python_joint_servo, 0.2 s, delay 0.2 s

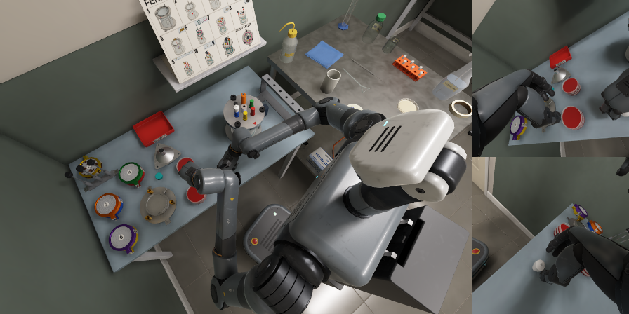R joints 31 41 -63 107 61 -49 -26, 440 -5 56, 1 0 -100, 9 100 0, 42, tips 16 18 123, 26 76 125, 6 76 125, -13 40 67. L joints 9 27 -34 133 2 -97 45, 475 132 245, 1 1 -100, -100 -3 -1, 37, tips 17 -20 124, 26 -73 125, 6 -73 125, -13 -40 66. Torso joints 782. Base. Camera 180 229 1043, 27 -30 -92, -77 -64 -2
right.servo_j([0.533, 0.723, -1.096, 1.871, 1.059, -0.849, -0.457])
right.gripper.move(0.042)
right.move_thumb(0.016, 0.018, 0.123)
right.move_index(0.026, 0.076, 0.125)
right.move_middle(0.006, 0.076, 0.125)
right.move_ring(-0.013, 0.040, 0.067)
left.servo_j([0.162, 0.475, -0.588, 2.326, 0.030, -1.693, 0.793])
left.gripper.move(0.037)
left.move_thumb(0.017, -0.020, 0.124)
left.move_index(0.026, -0.073, 0.125)
left.move_middle(0.006, -0.073, 0.125)
left.move_ring(-0.013, -0.040, 0.066)
torso.move(0.782)
base.move(0.000, 0.000, 0.000)

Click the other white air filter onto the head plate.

right.servo_j([0.525, 0.717, -1.103, 1.857, 1.055, -0.836, -0.469])
right.move_thumb(0.016, 0.017, 0.124)
left.move_index(0.026, -0.074, 0.125)
left.move_ring(-0.013, -0.040, 0.067)
base.move(0.000, 0.000, 0.001)
